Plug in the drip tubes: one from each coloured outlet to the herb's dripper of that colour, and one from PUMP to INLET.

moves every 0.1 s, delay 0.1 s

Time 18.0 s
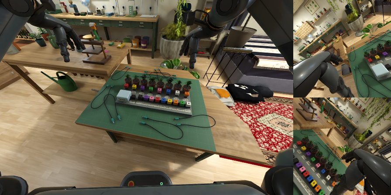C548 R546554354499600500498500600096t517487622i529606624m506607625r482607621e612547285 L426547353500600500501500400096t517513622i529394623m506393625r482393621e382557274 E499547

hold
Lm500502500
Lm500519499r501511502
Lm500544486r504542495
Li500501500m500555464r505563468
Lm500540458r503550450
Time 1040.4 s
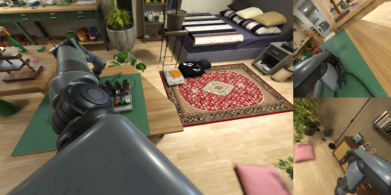C555 R621586235500600500557500418028t517516608i527577609m506544575r487540567e603515172 L392660398500600501594500533000t516458608i524450609m506456572r487460564e429557338 E543554

L502484500500496498500m500500497r500500497
L502474501500494496500m500500497r500500497
L503466501500492495500i499511492m500500497r500500497
L504458502501490493500m500500497r500500497
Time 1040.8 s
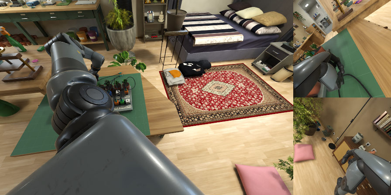C555 R621586235500600500557500418028t517516608i527577609m506544575r487540567e603515172 L393650398505600501591495541000t514455607i524451608m506456569r487460561e426550336 E543554

L505454502501490491500t503502501i500498501m500500497r500499498
L506452503502490489500m500500501r500499502
L508453504504491488500i500499500m500500505r500500505
L510453506505492487500t503495497i500505497m500500501r500500501
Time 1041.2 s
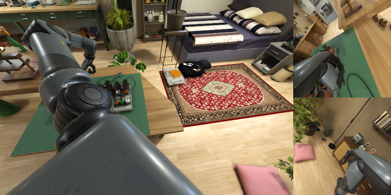C555 R621586235500600500557500418028t517516608i527577609m506544575r487540567e603515172 L397629400520598507582480553000t516458608i524449610m506456569r487459561e421540330 E543554

L511454507505493487500t502497498i500503498m500499498r500499498
L512455507506495487500t502498499i500502499m500500499r500500499
L514456508507496486500t502499499i500501499m500500502r500500502
L516457509508497486500t501499499m500500503r500501503
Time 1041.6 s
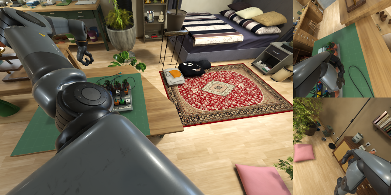C555 R621586235500600500557500418028t517516608i527577609m506544575r487540567e603515172 L403609404538591518571459557000t516458608i524449609m506456569r487459561e416533324 E543554

L517457510509498487500
L519460511509500488500m500500501
L522461513510501488500r500500499
L525464515510502488500m500500499
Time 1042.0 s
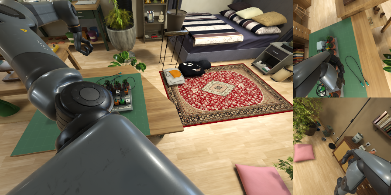C555 R621586235500600500557500418028t517516608i527577609m506544575r487540567e603515172 L412591409553579530561439551000t515459608i524449609m506456571r487460563e414529319 E543554

L526467516510503489500
L524473514508503492500i500501499
L520479512507503494500
L516486509505503496500
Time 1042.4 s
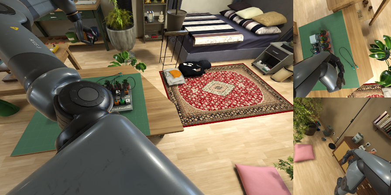C555 R621586235500600500557500418028t517516608i527577609m506544575r487540567e603515172 L423578415564567537555426540000t516458607i524449609m506456570r487459562e413528319 E543554

L511491507504502497500t501499499m500500499r500499499
L505496504i500501499
hold
hold
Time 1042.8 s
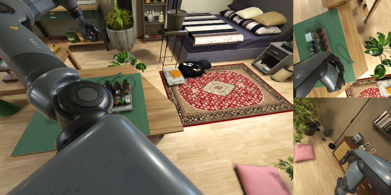C555 R621586235500600500557500418028t517516608i527577609m506544575r487540567e603515172 L426576417567564538553424536000t515459607i524449608m506456569r487459561e414528319 E543554

L496510498498500504500t501499499
L492521496496500508500t501501499i500498500m500500501r500501501
L488532495494500511500t501507500i501492501m500500503r500501503
L484539494492501514500t501513501i501487501m500500505r500501505
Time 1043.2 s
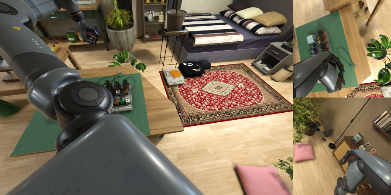C555 R621586235500600500557500418028t517516608i527577609m506544575r487540567e603515172 L422584416560573534561431540000t516461607i525446608m506456570r487459562e414529320 E543554

L483541493492501515500i501489501m500500505
L483542492492501515500
L482542491492502515500i500498500r500500501
L482542490493503515500
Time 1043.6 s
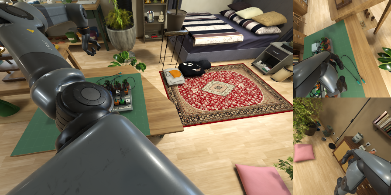C555 R621586235500600500557500418028t517516608i527577609m506544575r487540567e603515172 L414603412542588523575452545009t516472608i526435609m506456575r487460566e417532325 E543554

L483542490493503514500i500501500
L483542490493503513500t501499500
L483542489494504513500
L483542488495504513500e509510511
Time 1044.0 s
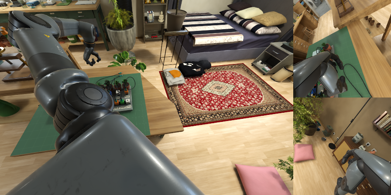C555 R621586235500600500557500418028t517516608i527577609m506544575r487540567e603515171 L406622407525596512585472545009t517471608i525436609m506456575r487460567e420538329 E543554

L483542488495505512500
L484541489495506511500
L482543487495506511500
L483541488496506509500
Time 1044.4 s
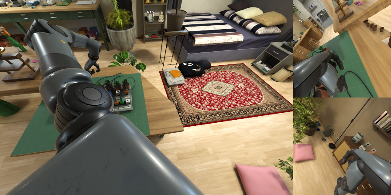C555 R621586235500600500557500418028t517516608i527577609m506544575r487540567e603515172 L398641401509600503592491538008t517471608i525436609m506456575r487460567e424544334 E543554

L486535489497505508500
L490527491498505506500
L494514495
hold
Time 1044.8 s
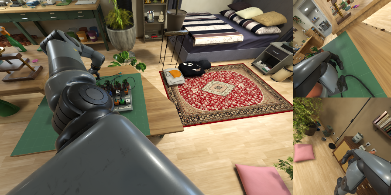C555 R621586235500600500557500418028t517516608i527577609m506544575r487540567e603515171 L393653398501600500595500532008t517471608i525436609m506456575r487460567e426551336 E543554

hold
hold
hold
L500509500
L499518500
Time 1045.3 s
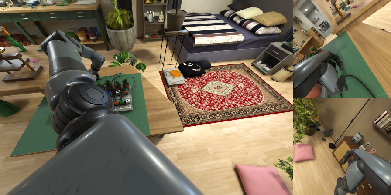C555 R621586235500600500557500418028t517516608i527577609m506544575r487540567e603515172 L392654398501600500595499533008t517471608i525436609m506456575r487460567e426552336 E543554

L500519500
L500514500
L500509499
L500506499
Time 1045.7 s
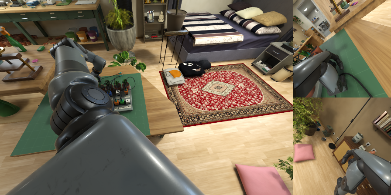C555 R621586235500600500557500418028t517516608i527577609m506544575r487540567e603515171 L392661397501600500595499533008t517471608i525436609m506456575r487460567e428557337 E543554

hold
L500501500
hold
hold
L500502500
L500503500
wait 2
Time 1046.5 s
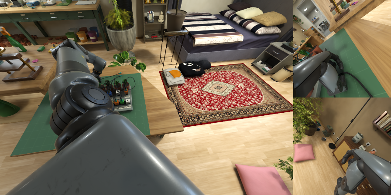C555 R621586235500600500557500418028t517516608i527577609m506544575r487540567e603515172 L392661398500600500594500533008t517471607i525437609m506456575r487460567e428558337 E543554

Lt500499500i500503500
Lt500497500i500505500
Lt500497500
Lt500497500i500505500
Lt500497500i500504500
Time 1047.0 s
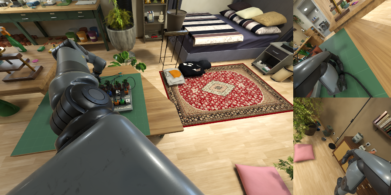C555 R621586235500600500557500418028t517516608i527577609m506544575r487540567e603515172 L392661398500600500594500533003t517468607i525442608m506456575r487460567e428558337 E543554

Li500504501
Lt500497501i500504501
Lt500497501i500504501
Lt500496500i500504500
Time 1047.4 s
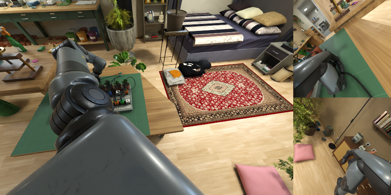C555 R621586235500600500557500418028t517516608i527577609m506544575r487540567e603515172 L392661398500600500594500533000t518465607i524447609m506456575r487460567e428558337 E543554

Lt500496500i500505499
Lt500496500i500504499
Li500504499
Lt500498499i500503498
Lt501493496i500507495m500500497r500500498
Lt501489494i499511492r500500497
Lt501488494i499512492m500500497r500500497
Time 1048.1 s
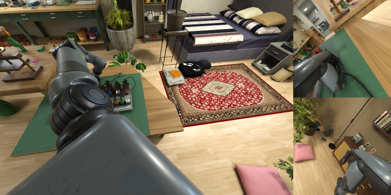C555 R621586235500600500557500418028t517516608i527577609m506544575r487540567e603515172 L392661398500600500594499533000t518463607i524450609m506456574r487460566e428558337 E543554

Lm500500497r500500497
Lm500500497r500500497
L501503500m500500497r500500497
Lm500500497r500500497
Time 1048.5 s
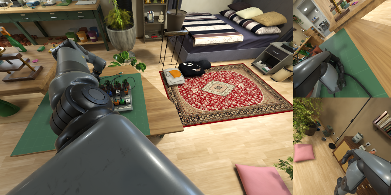C555 R621586235500600500557500418028t517516608i527577609m506544575r487540567e603515172 L392661398500600500594500533000t518462607i524450609m506456569r487460562e428558337 E543554

Lm500500497r500500497
Lm500500497
Lm500500497r500499498
hold
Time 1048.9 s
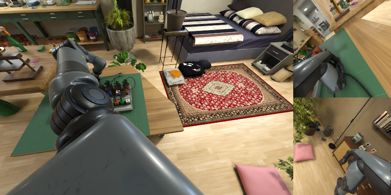C555 R621586235500600500557500418028t517516608i527577609m506544575r487540567e603515172 L392661398500600500594500533000t518462607i524450609m506456566r487460558e428558337 E543554

Lm500499498r500499499
Lr500499499
Lr500499499
Lr500499499
L501500500
L501496500
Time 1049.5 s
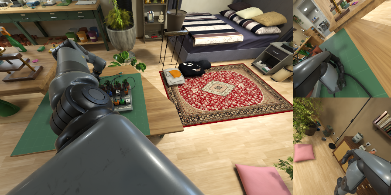C555 R621586235500600500557500418028t517516608i527577609m506544575r487540567e603515172 L392661398501600500595499533000t518462607i524450609m506455563r486457556e428558337 E543554

L501492500
L501488500t501487494
L502484500
L501481500
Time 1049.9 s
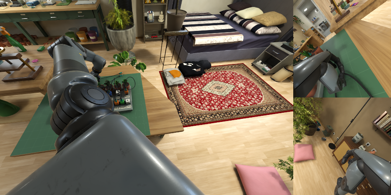C555 R621586235500600500557500418028t517516608i527577609m506544575r487540567e603515172 L393656398500600500595500533000t518462608i524450609m506455563r486457556e427553336 E543554

L501488500i499512491
hold
hold
L500500500
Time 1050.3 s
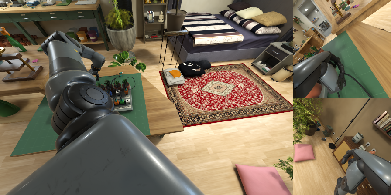C555 R621586235500600500557500418028t517516608i527577609m506544575r487540567e603515172 L393653398501600500595499532000t518462608i524450609m506455563r486457556e426551336 E543554

hold
hold
L500499500
hold
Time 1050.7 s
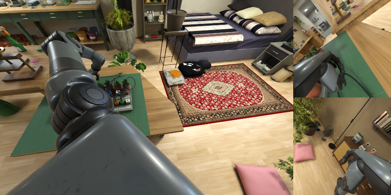C555 R621586235500600500557500418028t517516608i527577609m506544575r487540567e603515172 L393653398501600500595500533000t518462608i524450609m506455563r486457556e426551336 E543554

hold
hold
hold
L502494500501499499500
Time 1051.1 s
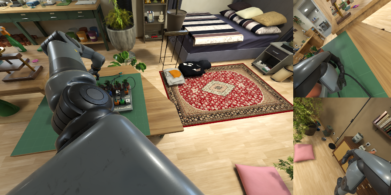C555 R621586235500600500557500418028t517516608i527577609m506544575r487540567e603515172 L393653398501600500595499533000t518462608i524450609m506455563r486457556e426551336 E543554

L503486501501497498500
L505478502501495496500
L507472503501494495500
L509464505502493493500
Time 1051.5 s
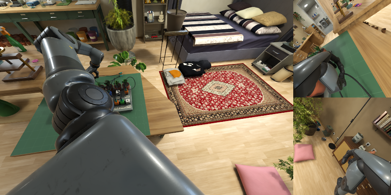C555 R621586235500600500557500418028t517516608i527577609m506544575r487540567e603515172 L395646398505600502593495537000t518462608i524450609m506455563r486457556e424547334 E543554

L511458506502492491500
L513457506503493489500
L515458507504494488500
L516459508505495488500
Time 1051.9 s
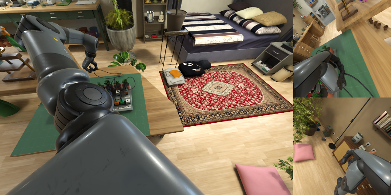C555 R621586235500600500557500418028t517516608i527577609m506544575r487540567e603515172 L401626402520598508585478547000t518462608i524450609m506455563r486457556e419537329 E543554

L518459509506496488500
L519460509506497488500
L520461508506498488500
L520462509507500488500
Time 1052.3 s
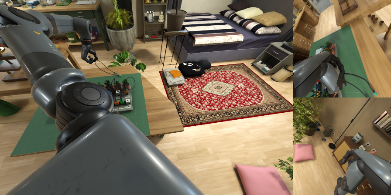C555 R621586235500600500557500418028t517516608i527577609m506544575r487540567e603515172 L410608406537591518577459549000t518462608i524450609m506455563r486457556e416532323 E543554

L520462510508501488500
L521461510508501489500
L521462510508501489500
L518467508507501491500
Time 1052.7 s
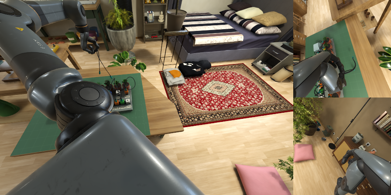C555 R621586235500600500557500418028t517516608i527577609m506544575r487540567e603515172 L420591411552581528570441542000t518462608i524450609m506455563r486457556e414528319 E543554

L515473507506501493500
L511480505505501494500
L508486504503501496500
L504493502502501498500
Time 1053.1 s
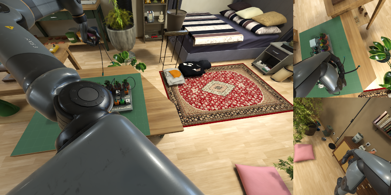C555 R621586235500600500557500418028t517516608i527577609m506544575r487540567e603515172 L425581413559574533565433536000t518462608i524450609m506455563r486457556e413527318 E543554

hold
hold
hold
hold
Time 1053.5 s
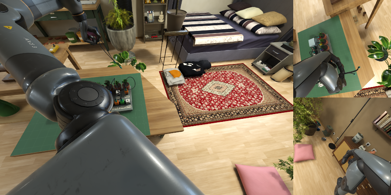C555 R621586235500600500557500418028t517516608i527577609m506544575r487540567e603515172 L426581413559574533565432535000t518462608i524450609m506455563r486457556e413527317 E543554

hold
hold
hold
hold
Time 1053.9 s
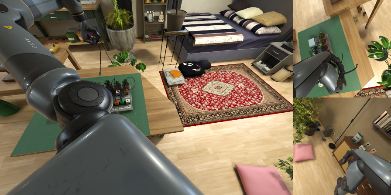C555 R621586235500600500557500418028t517516608i527577609m506544575r487540567e603515172 L426581413559574533565432535000t518462608i524450609m506455563r486457556e413527317 E543554

hold
hold
hold
hold
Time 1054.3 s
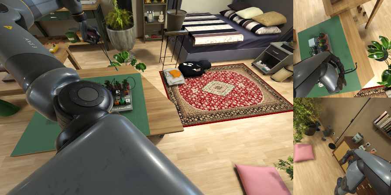C555 R621586235500600500557500418028t517516608i527577609m506544575r487540567e603515172 L426581413559574533565432535000t518462608i524450609m506455563r486457556e413527317 E543554

hold
hold
hold
hold
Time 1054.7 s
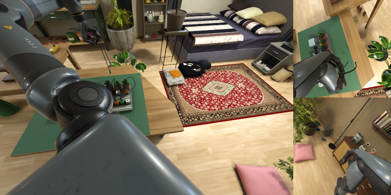C555 R621586235500600500557500418028t517516608i527577609m506544575r487540567e603515172 L426581413559574533565432535000t518462608i524450609m506455563r486457556e413527317 E543554

hold
hold
hold
hold
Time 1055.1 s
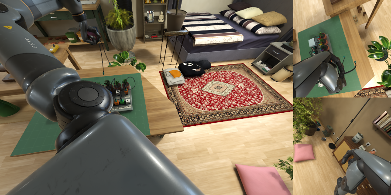C555 R621586235500600500557500418028t517516608i527577609m506544575r487540567e603515172 L426581413559574533565432535000t518462608i524450609m506455563r486457556e413527317 E543554

hold
hold
hold
hold
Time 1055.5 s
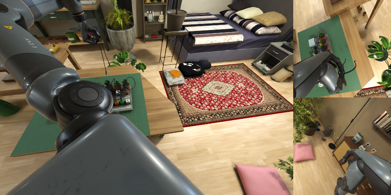C555 R621586235500600500557500418028t517516608i527577609m506544575r487540567e603515172 L426581413559574533565432535000t518462608i524450609m506455563r486457556e413527317 E543554

hold
hold
hold
hold
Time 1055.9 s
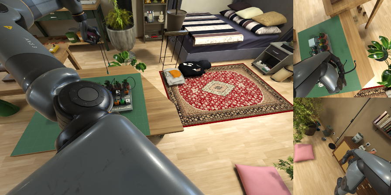C555 R621586235500600500557500418028t517516608i527577609m506544575r487540567e603515172 L426581413559574533565432535000t518462608i524450609m506455563r486457556e413527317 E543554

hold
hold
hold
hold
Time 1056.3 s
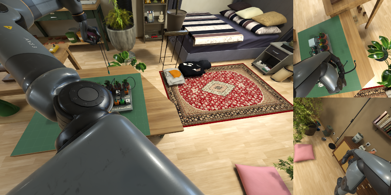C555 R621586235500600500557500418028t517516608i527577609m506544575r487540567e603515172 L426581413559574533565432535000t518462608i524450609m506455563r486457556e413527317 E543554

hold
hold
hold
hold
